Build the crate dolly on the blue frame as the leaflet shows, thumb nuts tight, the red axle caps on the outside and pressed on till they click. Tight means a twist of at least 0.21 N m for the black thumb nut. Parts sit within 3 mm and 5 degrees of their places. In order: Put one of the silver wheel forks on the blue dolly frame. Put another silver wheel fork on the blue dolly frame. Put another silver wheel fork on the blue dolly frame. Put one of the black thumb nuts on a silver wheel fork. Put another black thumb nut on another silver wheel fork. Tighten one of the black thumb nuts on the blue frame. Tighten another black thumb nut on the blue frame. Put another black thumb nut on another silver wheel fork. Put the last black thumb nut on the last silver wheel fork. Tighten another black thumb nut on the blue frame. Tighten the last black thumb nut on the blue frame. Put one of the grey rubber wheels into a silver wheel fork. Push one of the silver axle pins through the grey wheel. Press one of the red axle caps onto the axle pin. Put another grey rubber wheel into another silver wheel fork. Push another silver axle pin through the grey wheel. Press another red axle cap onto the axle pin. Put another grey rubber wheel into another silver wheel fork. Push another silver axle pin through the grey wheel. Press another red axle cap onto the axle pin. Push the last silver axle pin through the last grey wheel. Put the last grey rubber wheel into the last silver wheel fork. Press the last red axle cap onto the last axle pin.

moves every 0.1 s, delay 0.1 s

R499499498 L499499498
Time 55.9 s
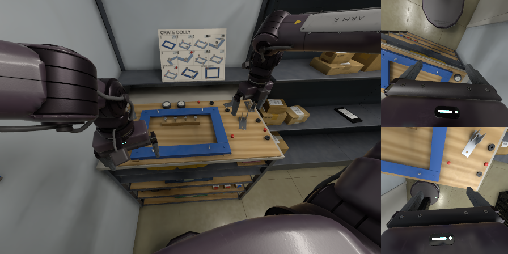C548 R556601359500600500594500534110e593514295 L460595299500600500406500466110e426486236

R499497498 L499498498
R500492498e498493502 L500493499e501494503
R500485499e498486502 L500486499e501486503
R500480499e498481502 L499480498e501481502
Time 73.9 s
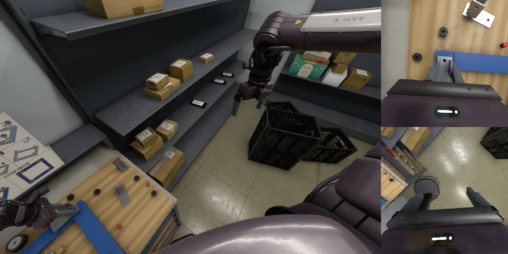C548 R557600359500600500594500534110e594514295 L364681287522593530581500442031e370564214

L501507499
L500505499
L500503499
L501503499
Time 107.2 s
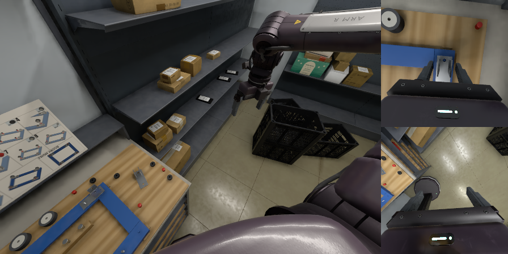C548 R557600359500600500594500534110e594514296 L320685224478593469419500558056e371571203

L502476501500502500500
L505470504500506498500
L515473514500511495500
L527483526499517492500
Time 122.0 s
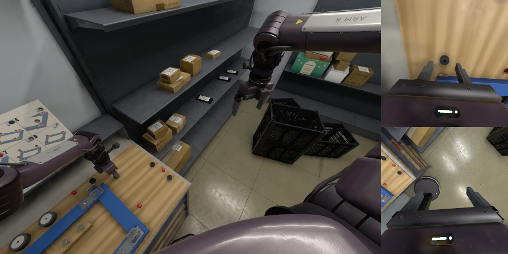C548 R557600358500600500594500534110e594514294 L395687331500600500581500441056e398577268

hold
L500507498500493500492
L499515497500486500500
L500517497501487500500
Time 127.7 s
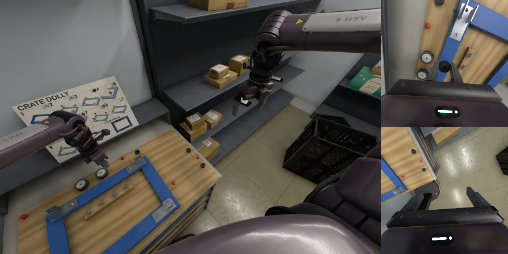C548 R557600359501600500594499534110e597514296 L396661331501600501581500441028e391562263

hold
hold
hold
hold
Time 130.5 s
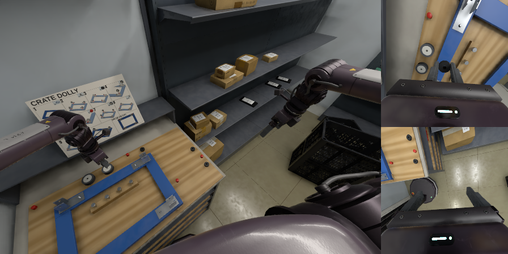C548 R589628352478598505582515555110e618539277 L395661331500600500581500441028e388562263

R471545485502481507500e503542507
R462544487502479506500
R455541487502477506500
R451538486503476506500e489537520
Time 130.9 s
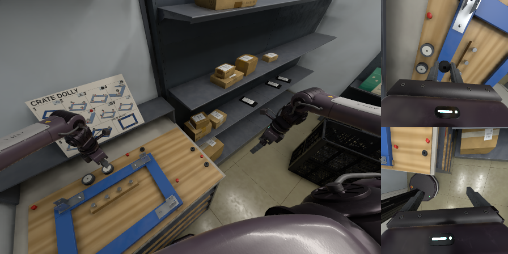C548 R576648347467595500561521577110e619556280 L395661331500600500581500441028e388562263

R448533488504474505500e485528522
R447527490506472504500e481525527
R448524489506471503500e478523528
R451520489507471501500e476518528
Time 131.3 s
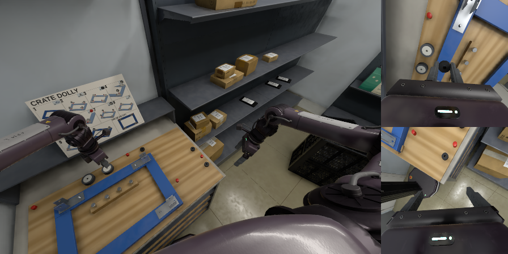C548 R554664342462592491524520595110e613569289 L395661331500600500581500441028e388562262

R455516492508470500500e473512530
R460513493508470500500e472506530
R466510495509471499500e472503528
R472507498509472497500e472499526
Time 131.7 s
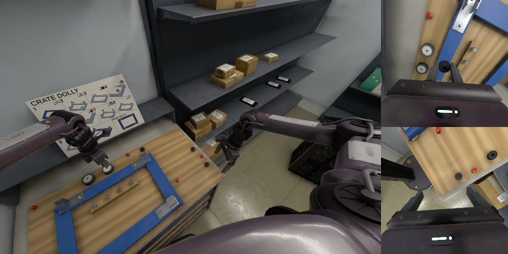C548 R534672339467593484478509597110e603574301 L395661331500600500581500441028e388562262

R477505500509472496500e470496526
R483503503509474495500e472491523
R488501505509476495500e474489520
R493500507509478495500e477488517
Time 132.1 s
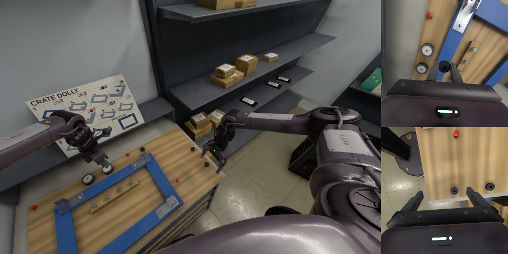C548 R524675339479597485440499580110e591572311 L395661331500600500581500441028e389562262

R497499509508480494500e476487516
R499497510507482494500e477488514
R500496511507484494500e482489510
R502496509506487495500e485490508
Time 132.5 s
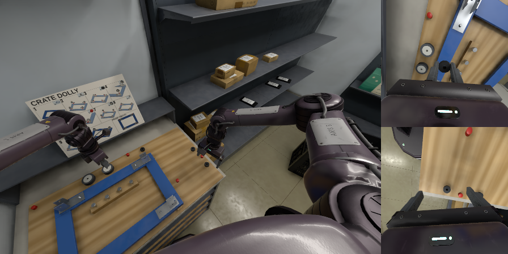C548 R522675344491599492417497556110e583566317 L395661331500600500581500441028e389562262

R502496508505490496500e486491507
R502497507504492497500e486493507
R502498504502495497500
R501498501501497498500
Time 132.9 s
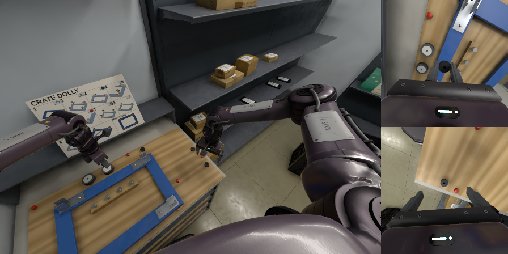C548 R523674348498600499409499541110e578561320 L395661331500600500581500441028e389562262

R501498500
hold
hold
hold
hold
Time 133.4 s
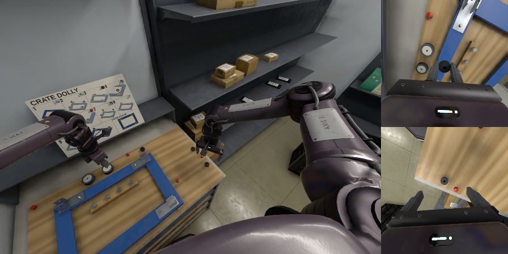C548 R523673349500600500408500539110e577560320 L395661331500600500581500441028e389562262

R500499498
hold
R500499498
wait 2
R500506499500500500460
R500514499500500500460
R501523498500500500460
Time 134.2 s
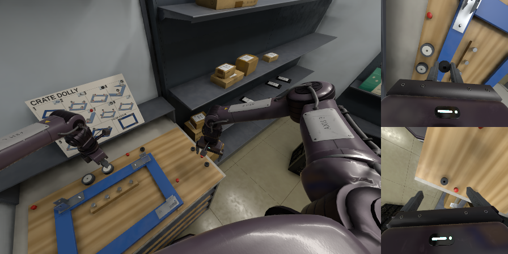C548 R523674349500600500408500539110e577561320 L395661331500600500581500441028e389562262

R501527499501500500460
R500524499501500500460
R500517499500500500469
R500508499
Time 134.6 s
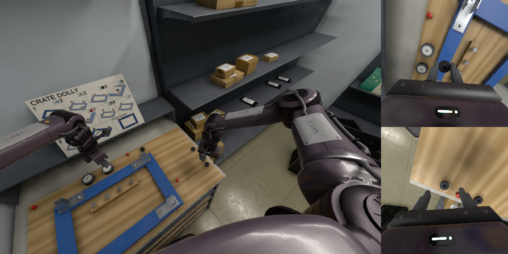C548 R523685348500600500408500539070e573567321 L395661331500600500581500441028e389562262

hold
R500499498
hold
hold
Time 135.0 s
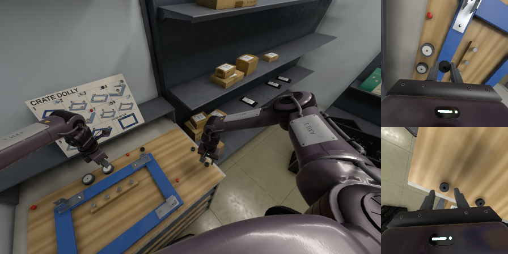C548 R523687348500600500408501539048e572568321 L395661331500600500581500441028e389562262

hold
R501507500501496501500
R501515500501492501500
R501516500500492500500
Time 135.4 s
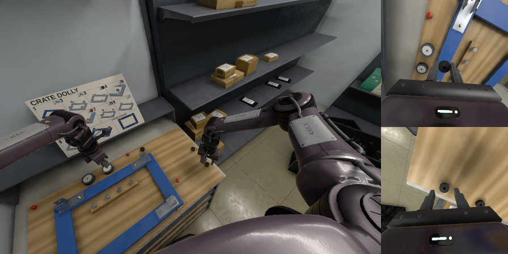C548 R523690349500600500406500535048e572569321 L395661331500600500581500441028e389562262

R500515499500494500500
R500513499
R500511499500499500500e494512498
R500505499e498510497
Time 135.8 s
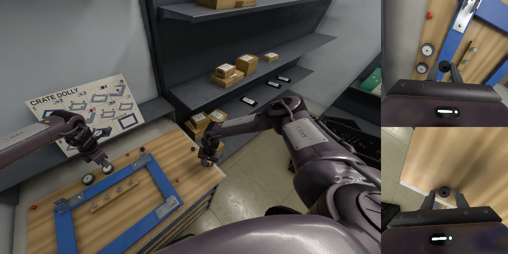C548 R523696349500600500404500528048e569573321 L395661331500600500581500441028e389562262

Re498505499
hold
R501500499
R501500499501500500460
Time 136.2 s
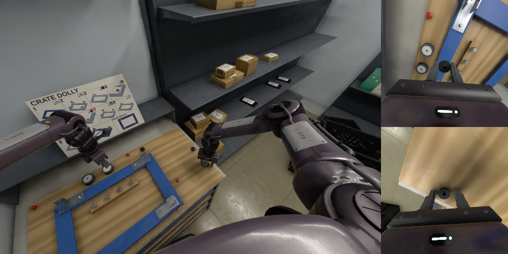C548 R523698349500600500404500528048e569575320 L395661331500600500581500441028e389562262

R501499499500500500460
R500499499500500500460
R500499499
R500499498500500500460
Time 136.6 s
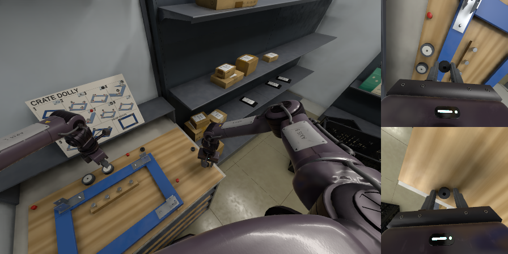C548 R523698349500600500404500528037e569575320 L395661331500600500581500441028e389562262

R501499499500500500470
R500498499 L500499498500499500500
R500491499 L500499498500494500500
R500482499 L499500497500489500500
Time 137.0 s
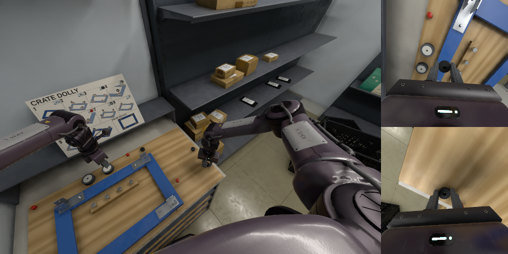C548 R523697349500600500404500528029e570575320 L395661331500600500582500443028e389562262

R501472499500499500500 L497501495500482500500
R499464497500497500500 L495501493500476500500
R494459492500490500500 L493503491500472500500
R488459486500482499500e501476503 L491504490500469500500
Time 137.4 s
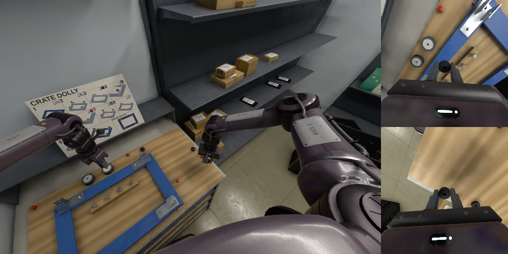C548 R523684348499600501403499524029e574569320 L393662329500600500596500470028e387564260

R480468477500476499500e492480505 L489505489500467500500
R471478468500471500500 L488505488500467500500
R468489464500470500500 L488505488500468500500
R467495463500471500500 L488505488500468500500
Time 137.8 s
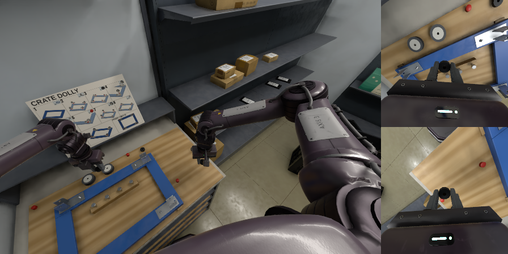C548 R513672337500600501401500485029e574561322 L388664325500600500598500520028e385567256

R467498463500471500500 L488505487500467500500
R467499463499472500500 L488505487500467501500
R467500463499472500500e460501505 L489505488500468500500
R467500463500472500500e459498504 L489505488500468500500
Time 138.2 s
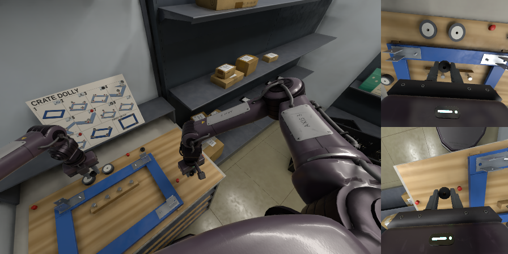C548 R498671322500600500417500444029e562561325 L383667320500600500576500565028e382570251

R467499463500472500500 L489505487500468500500e497506493
R467499463500472500500 L488505487500467500500
R467499463500472501500 L488505488500467500500
R468500463500472501500 L489506488500467501500
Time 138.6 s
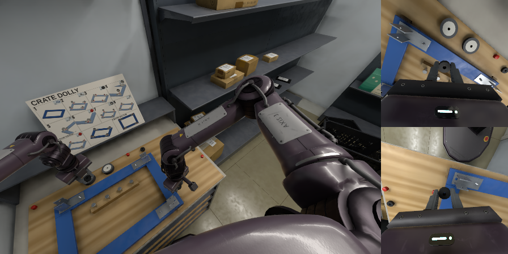C548 R483671306500600500448500414029e543560325 L377670315500600500536500593028e380572246

R468501464500471500500 L490504488500468501500
R470502466500470500500 L490504488500468500500
R475504471500473501500 L489505488500468500500
R482507478500477501500 L489505488500467500500
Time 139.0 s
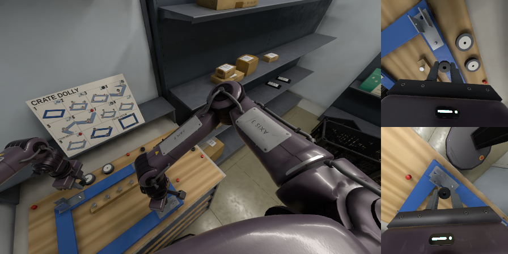C548 R469672291500600500491500400029e525561321 L372672310500600500486500599028e379575242

R490511487500484500500 L490504489500467500500
R497512495500491500500 L491504489500468500500
R501508499500496501500 L491504490500468500500
L492504491500468501500
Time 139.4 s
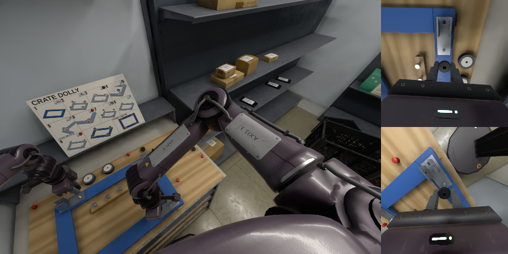C548 R465677286500600500512500401029e516563317 L367675306500600500440500580028e378578238

R501499500500500500500 L493503491500470501500
R501499499 L494502492500474500500
R501499499 L497502495500480500500
L500501497500486500500
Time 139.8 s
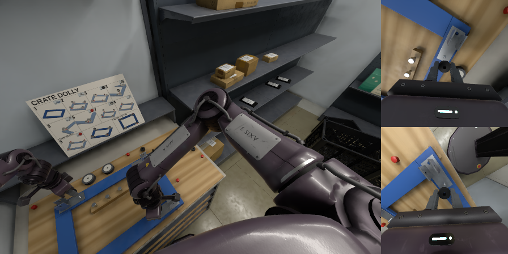C548 R465677286500600500512500401029e516564317 L363677302500600500412500548028e378580235

L501500499500492500500
hold
hold
hold
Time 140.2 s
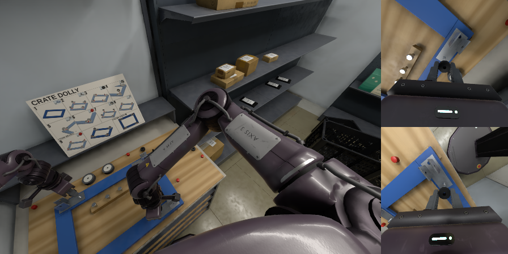C548 R465677286500600500512500401029e516563317 L363677302500600500408500539028e378581235

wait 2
L503498499
R502500500
L503498500
hold
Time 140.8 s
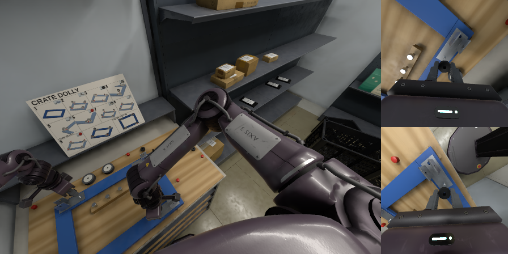C548 R465677286500600500512500401029e516564317 L363677302500600500408500539028e378581235

R502499499
hold
R501502499 L501502498
R500508499 L501508497
R500512499 L501512497
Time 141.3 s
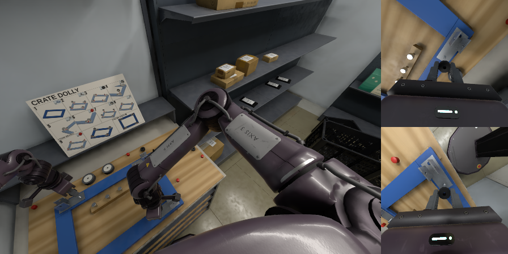C548 R465678286500600500512500401029e516564317 L363677302500600500408500539028e378581235

R500512499 L500512497
R500511499 L501511497
R501509499 L501510498e504502507
R502508499e503512499 L502508499
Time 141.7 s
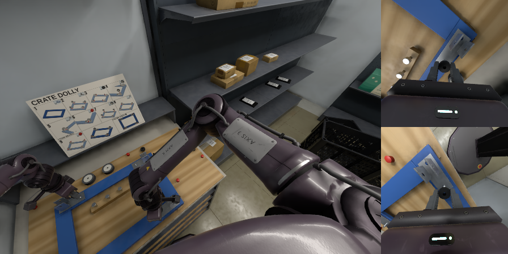C548 R464683286500600500512500401029e515567316 L363683302500600500408500539028e379583236

R502507499e506515500 L502505501
R503505500 L502505499
R502503500 L502503499
R501502499 L501501499
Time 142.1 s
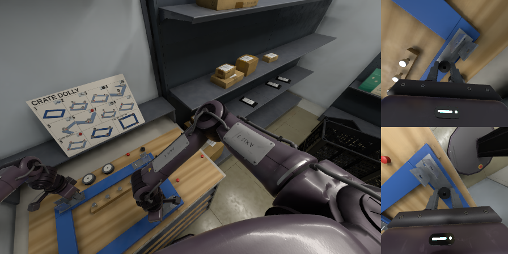C548 R465686286500600500512500401029e516572315 L363687302500600500408500539028e380584237

hold
hold
hold
R502502499 L502501499
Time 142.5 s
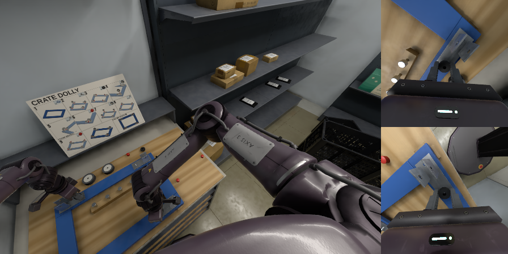C548 R465687286500600500512500401029e516573315 L363687302500600500408500539028e380584238

R501504500 L502503499
R501504500 L501504499
R501503500 L501502499
hold
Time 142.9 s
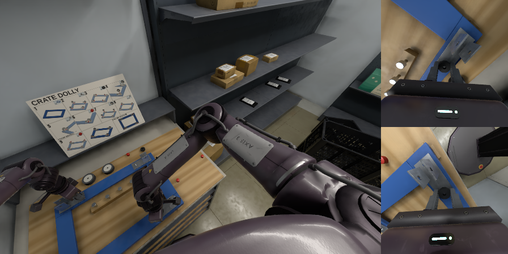C548 R465689286500600500512500401029e516573315 L363689302500600500408500539028e381585238

L501499499
hold
hold
R501500499500522500500
R501500499501544500500 L501499499500503501500
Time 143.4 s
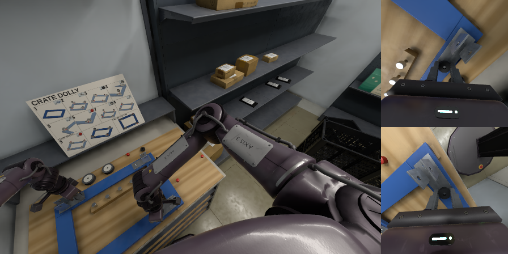C548 R465689286500600500508500400029e516574315 L363689302500600500408500539027e381585238

R502500499501551500500 L501499499500521501500
R502500499500551500500 L501499499501541500500
R501500499500551500500 L501499499501550500500
R501500499500552500500 L501499499500551501500
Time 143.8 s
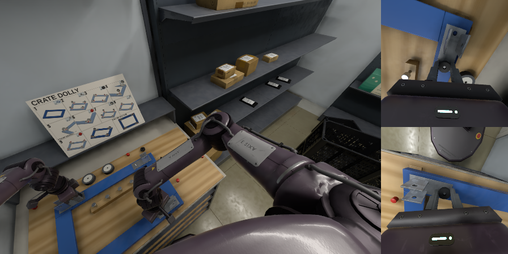C548 R465689286500600500437500423029e522582315 L363689302500600500432500573027e380584238

R501500498500552500500 L501499499500551501500
R501500498500552501500 L501499499500551500500
R501500498500551501500 L501499499500551500500e501491509
R501500498500551500500 L501499499500551500500
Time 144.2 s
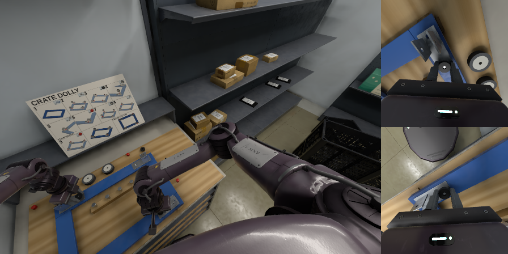C548 R465689286500600501400500490029e527590313 L363689302500600500503500600027e380581240

R500500498500552501500e506514494 L501499499500551501500
R500500498500552501500 L501499499501550501500
R500500498500551501500 L501499499500550500500
R500500498500551501500e506512493 L501500499500551500500
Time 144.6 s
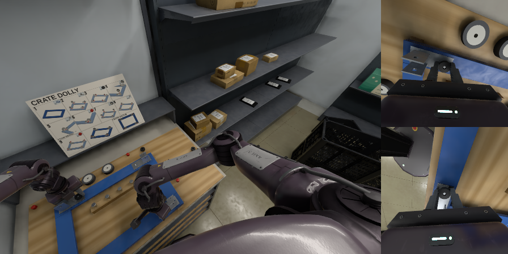C548 R465689286501600501422500563029e530597310 L363689302500600500572500569027e379576242

R500500499500552501500e502505497 L502500499500552500500
R500500499500552501500e500500500 L502500499500551500500
R499500499500551501500e501501499 L502500499500551500500
R499500499500551501500e500500500 L502500499500551501500
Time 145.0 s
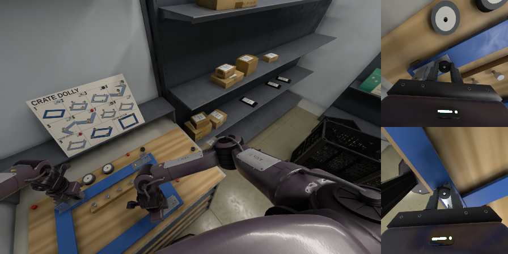C548 R465689286501600500490500599029e531600309 L363689302500600500600500498027e379573245

R499500499500552501500e500500500 L501500499500551500500
R499500499501552501500e500500500 L501500499500551500500e503499506
R499500500501551501500 L501500499500551501500
R500500500501548501500 L501500499500547501500
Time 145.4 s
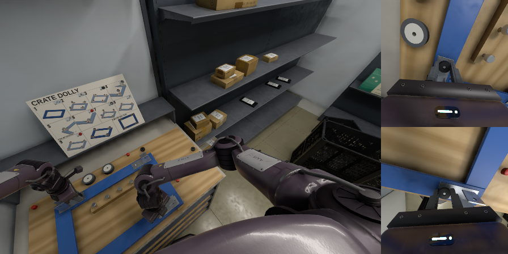C548 R465689286501600500563499578029e531600309 L363689302500600501570500428027e379570247

R500500500501530501500 L501499499500529500500e502501505
L501499499500510500500
R500500500500502501500
Re498496502
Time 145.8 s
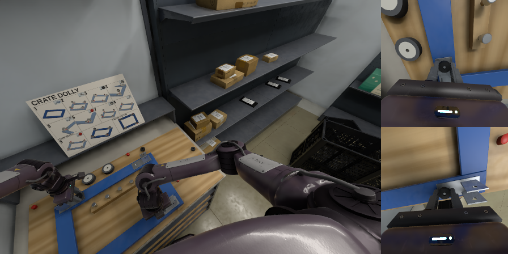C548 R465689286500600500586500550029e533604306 L363689302500600500540500408027e380569248

hold
hold
R500500500500499500510 L501499499500500500510
R500500500500499500508
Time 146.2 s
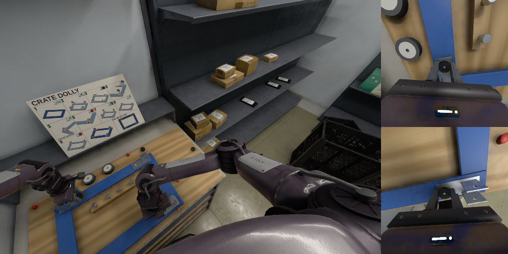C548 R465689286500600500587500550029e533603307 L363690302500600500540500408027e380569248

hold
hold
hold
L502499499
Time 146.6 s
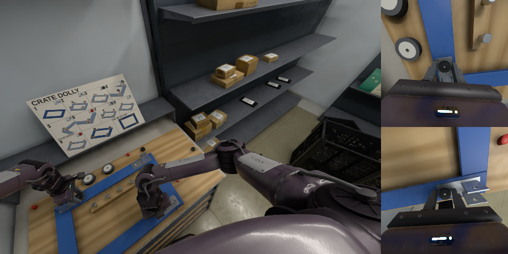C548 R465690286501600500587500550037e533603307 L363690302500600500540500408037e380569248

R502499499500496501500 L502499499500496500500
R502499499500478501500 L502499499500478500500
R502499500501459500500 L502498499500459500500
R501499500500451500500 L501498499500450500500
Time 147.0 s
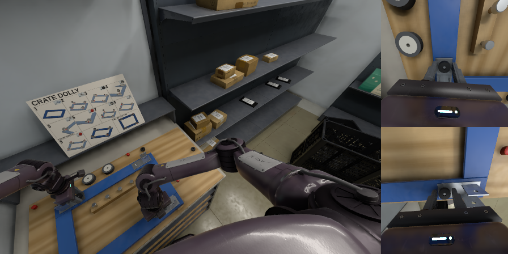C548 R465690286500600500573500569037e533602308 L363690302500600500560500420037e380570247

R501499499500449500500 L501499499500448500500
R501499499500449500500e489483508 L501499499500448500500
R501499499500449500500 L501498499500448500500
R501499500500449500500 L502498499500448500500
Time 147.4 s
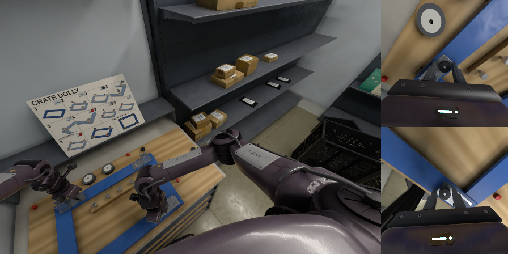C548 R465689286500600500503500600037e530596311 L363690302500600500599500487037e379574244

R502499499500448500500 L502499499500448500500
R502499499500449500500e488482505 L502499499500449501500
R501499500500449500500 L501499499500448500500
R501499500500449500500 L501498499500448500500
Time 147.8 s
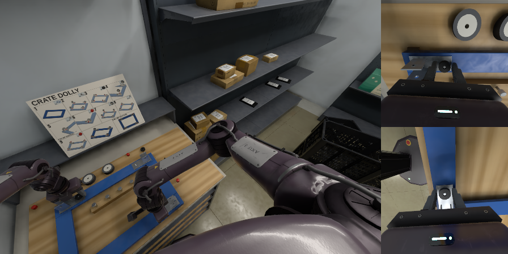C548 R465689286500600500432500573037e526588314 L363690302500600500579500561037e379578241

R501499499500449500500 L501498499500449500500
R501499499500449500500e486480502 L502499499500449500500
R502499499500449500500 L502499499500448500500
R502499499500448500500 L502498499500448500500
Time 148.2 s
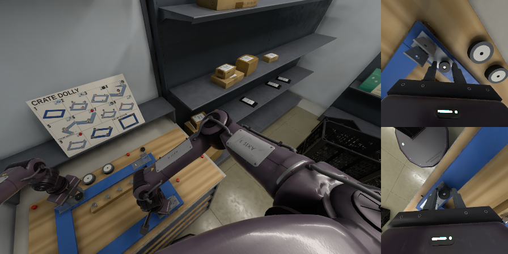C548 R465689286501600500400501504037e520580315 L363689302500600500512500599037e380582239

R502499499500448500500e490487499 L501498499500448500500e503506502
R501499499500449501500e494493499 L502499499500448500500
R501500500500449501500e497498499 L502499499500448500500
R501500500500449500500e499501499 L502498499500448500500
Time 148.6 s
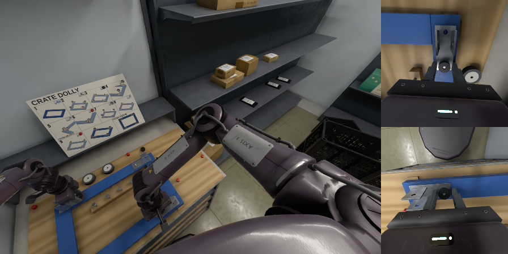C548 R465689286500600500427500431037e516574315 L363689302500600500437500578037e381585238

R501499500500449500500e501502500 L502498499500449500500
R502499499500449500500e500500500 L502499499500449500500
R502499499500449500500e498500499 L501499499500448500500
R501499499500449500500e499501499 L501499499500448500500
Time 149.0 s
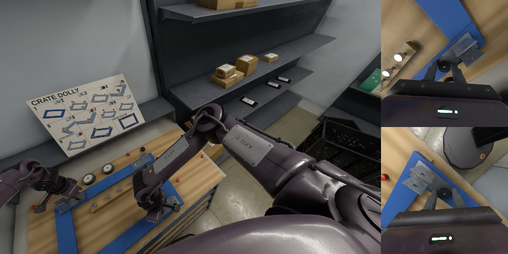C548 R465689286500600500497500400037e516574315 L363689302500600500400500510037e381588237

R501499500500449500500e499502499 L502498499500448500500
R502500500500448500500e499501499 L502498499500448500500
R501499499500448500500e498500499 L502499499500448500500
R501499499500449500500e500501500 L501499499500448500500
